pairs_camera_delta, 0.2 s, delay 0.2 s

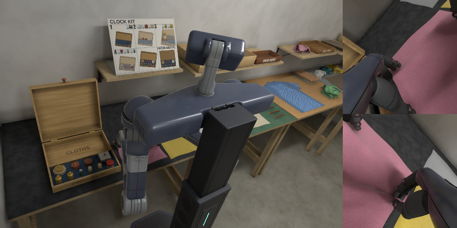R -86 174 1410, -16 79 59, -68 -53 51, 1, tips 16 38 123, 23 54 125, 7 55 124, -10 43 56, -22 42 51. L -259 201 1302, -16 79 59, 30 61 -73, 95, tips 15 8 124, 24 -102 126, 6 -102 125, -9 -40 66, -22 -39 59. Base. Camera 996, 15 -79 -59

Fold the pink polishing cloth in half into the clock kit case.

R: position x=+0 y=+2 z=+1 rotation rx=-0.2 ry=+0.1 rz=-0.2 grip=-1 thumb thumb_x=+0 thumb_y=+6 thumb_z=-2 index index_x=-1 index_y=-4 index_z=-2 middle middle_x=+0 middle_y=-3 middle_z=-1 ring ring_x=+0 ring_y=+0 ring_z=+0 little little_x=+1 little_y=-1 little_z=+0 | L: position x=+3 y=+0 z=+1 grip=-1 thumb thumb_x=+0 thumb_y=+0 thumb_z=+1 index index_x=+0 index_y=+0 index_z=+0 middle middle_x=+0 middle_y=-1 middle_z=+0 ring ring_x=+0 ring_y=+0 ring_z=+0 little little_x=+0 little_y=+0 little_z=+0 | base forward=+0 left=+0 turn_left=+0.0
